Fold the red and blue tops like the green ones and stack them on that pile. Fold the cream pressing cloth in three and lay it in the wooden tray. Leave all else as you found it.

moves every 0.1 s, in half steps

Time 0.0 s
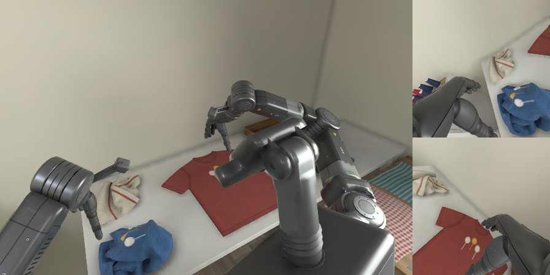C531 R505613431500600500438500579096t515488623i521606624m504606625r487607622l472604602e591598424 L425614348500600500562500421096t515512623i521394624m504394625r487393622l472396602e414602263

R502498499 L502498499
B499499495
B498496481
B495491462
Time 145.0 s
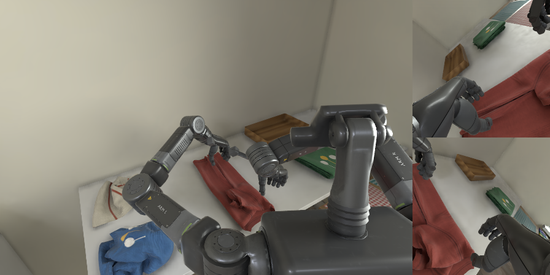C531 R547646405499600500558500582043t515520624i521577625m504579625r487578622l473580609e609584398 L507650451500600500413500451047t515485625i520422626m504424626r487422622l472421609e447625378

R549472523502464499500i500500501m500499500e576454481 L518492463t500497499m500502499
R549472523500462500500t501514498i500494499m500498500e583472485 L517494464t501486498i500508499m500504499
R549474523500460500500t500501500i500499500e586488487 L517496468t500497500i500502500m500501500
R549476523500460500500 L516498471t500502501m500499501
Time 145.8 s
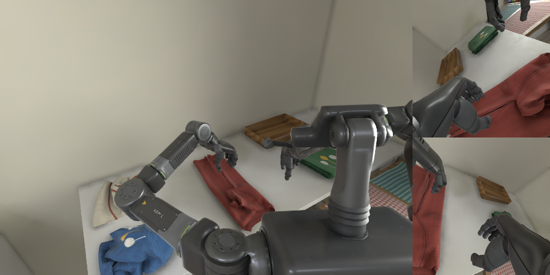C531 R565637415500600500510500600041t515519624i521575626m505575625r487576622l472578609e642580392 L513651440500600500413500451041t515481625i520425626m504425625r487424622l472422609e443626373

R537484518502466499500 L508524486501500502500
R534488516500468500500 L506522490
R530492513500470500500 L504524491
R527496513500474500500 L503524494
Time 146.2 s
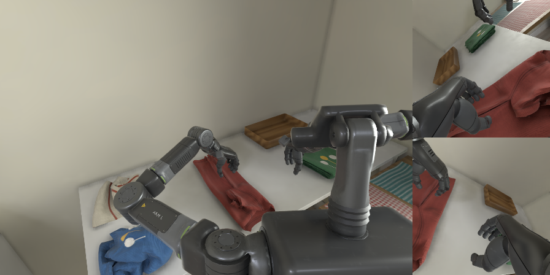C531 R571635418500600500488500599042t515519624i521575626m505575625r487576622l472578609e654584388 L514656438500600500413500451041t515482625i520425626m504425625r487424622l472422609e442628372

R525498512500476500500 L501528497
R522498511500478500500 L502530499
R518498508501480502500 L502534499
R517496507501482502500 L502532499
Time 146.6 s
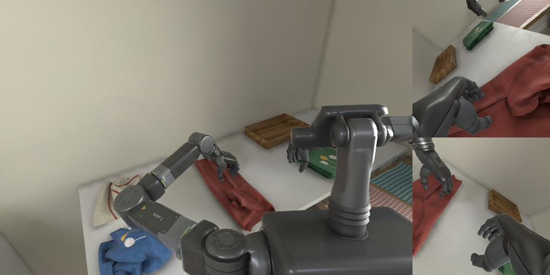C531 R575635421500600501472499596042t515519624i521575626m505575625r487576622l472578609e662588385 L514662437500600500413500451041t515482625i520425626m504425625r487424622l472422609e442630371

R511498503500488500500 L501522497
R506498499500494500500
R501498497
hold
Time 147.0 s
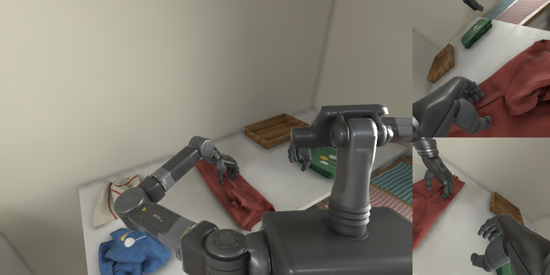C531 R577635421500600501467499594042t515519624i521575626m505575625r487576622l472578609e664589384 L514665437500600500413500451041t515481625i520425626m504425625r487424622l472422609e442632371

hold
hold
hold
L499498498
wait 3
L500500500
hold
hold
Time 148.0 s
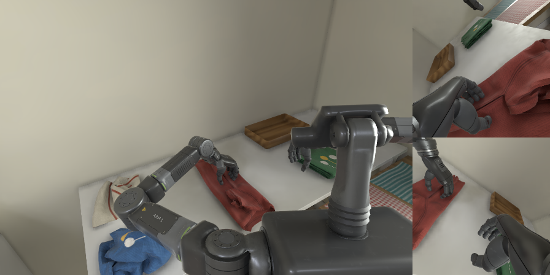C531 R577635421500600501467499594042t515519624i521575626m505575625r487576622l472578609e664589384 L514666438500600500413500451041t515481625i521425626m504425625r487424622l472422609e442632371

L501500497i501499500
hold
Lm500499501
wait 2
Lt500506499i500494499m500494500r500495500l500496500
Lt501514499i500487499m500487499r500490500l500490500
Lt501521499i500479499m500479499r500485500l500486498
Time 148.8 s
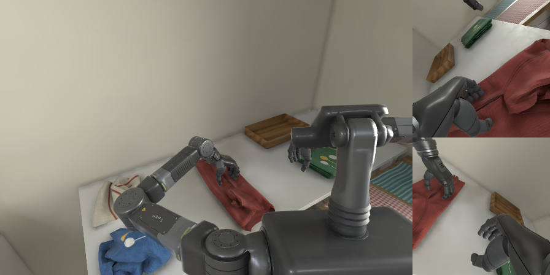C531 R577635421500600501467499594042t515519624i521575626m505575625r487576622l472578609e664589384 L514666437500600500413500451057t515489624i521417625m504417625r487417622l472414610e442632370

Lt501526498i500476498m501474498r500483500l500486496
Lt500523497i500478497m501477498r500487500l500490496
L502500499t500517497i500485497m500484498
Li500501501m500492499
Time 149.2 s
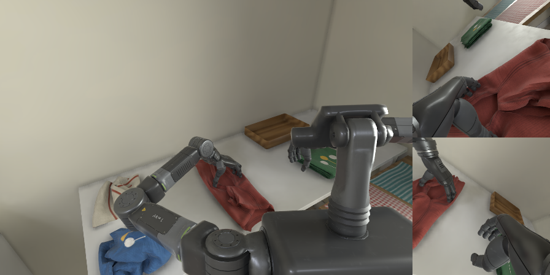C531 R577635421500600501467499594042t515519624i521575626m505575625r487576622l472578609e664589384 L514666437500600500413500451096t516516621i521391622m505391623r487402622l472402605e442632370

Lt500501500i500509503m499504501
L501498497t500485504i500512504m500506502r500502499l500501501
Lt500473505i499514503m500510502
L501500497t500464503i499516502m500510502
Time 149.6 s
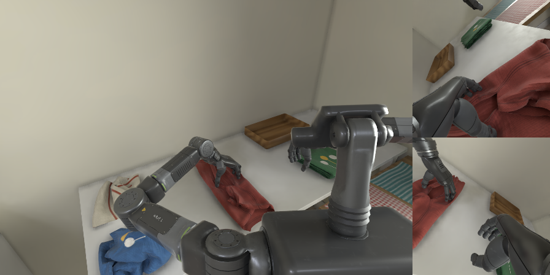C531 R577634421500600501467499594042t515519624i521575626m505575625r487576622l472578609e664589384 L514666437500600501413500451082t515499625i521405626m504398625r487404621l472402606e442632370

L499502498t501471501i500514502r500501500
Lt501485499i500508500m500505500r500503500l501502501
Lt501487497i500515498m500514499r500508500l501507503
L502502499t500495498i500512498r500512500l501512503
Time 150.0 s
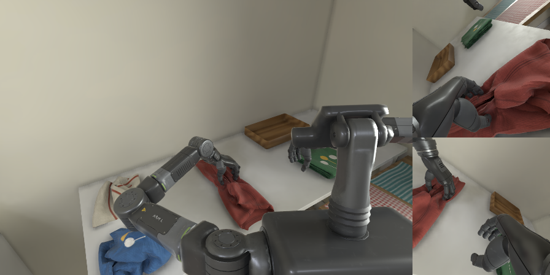C531 R577635421500600501467499594042t515519624i521575626m505575625r487576622l472578609e664589384 L514666438500600501413500451045t516476624i520419626m505411625r487409621l473407608e442632370

Lt500500499i501507499m499508500r500514500l500514502
L501500497t499501500i501504499m499505500r500514500l500514500
Lt499502500r500510500
Lt500502500i500502500
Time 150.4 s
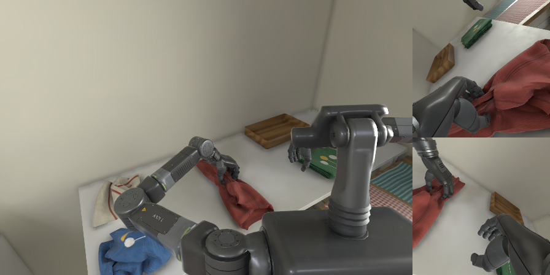C531 R577635421500600501467499594042t515519624i521575626m505575625r487576622l472578609e664589384 L514666437500600500413500451039t515477624i521425625m504419625r487425621l473423609e442632370

Lm500502500r500503500l500502500
Lt500502500r500502500
Ll500502500
hold
Lt500502501
Lt500509502i500493501m500494501r500493502l499493501
Lt500523502i500482502m500482502r500478502l499480498
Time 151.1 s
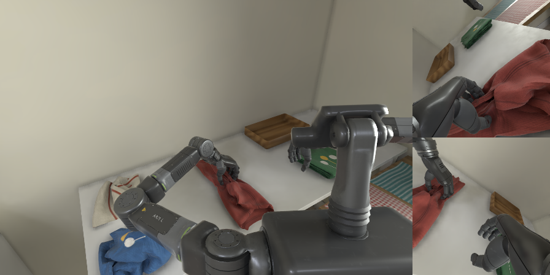C531 R577635421500600501467499594042t515519624i521575626m505575625r487576622l472578609e664589384 L514666437500600501413500451048t515483625i521422626m504417625r487423623l472421610e442632370

Lt500529499i500472499m500477500r500471500l499473494
Lt500527497i500477498m500478499r500479499l500479493
Lt500520495i500482495m500485498r500486498
Lt500513496i500489496m500490499l501496498
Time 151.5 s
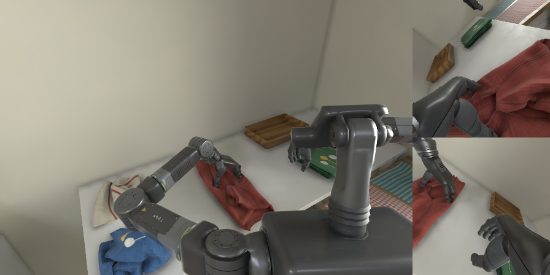C531 R577635422500600501467499594042t515519624i521575626m505575625r487576622l472578609e664589384 L514666437500600500413500451096t515515622i521394624m504391625r487395622l472397603e442632370

Lt500508497
Lt501500500i500496498m501498499
Lt500495502i500502501m501500500
Lt500494502i500504501m501501500
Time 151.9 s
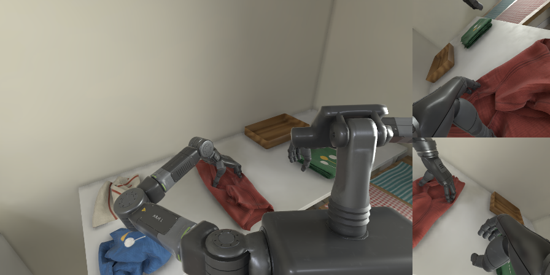C531 R577635421500600501467499594042t515519624i521575626m505575625r487576622l472578609e664589384 L514666437500600500413500451096t516517621i521392623m504389624r487393622l472395602e442632370

Li500502501m500502501
Lt500498501m500503501
Lm500504500
Lm500504500
